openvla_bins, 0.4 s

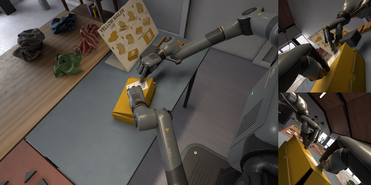R 13 -73 834, -46 77 44, -65 5 -76, 0, tips 15 40 123, 24 49 124, 6 45 63, -14 43 56. L -9 17 791, -7 12 99, 30 95 -9, 0, tips 11 -43 122, 23 -45 122, 6 -44 67, -13 -42 59. Base. Camera 794, -10 -55 -83

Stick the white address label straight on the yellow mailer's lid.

131 130 132 128 128 128 1 129 128 128 128 128 128 128 128 128 128 128 128 128 128 128 128 128 128 0 129 126 128 128 131 127 128 128 126 128 127 127 128 128 128
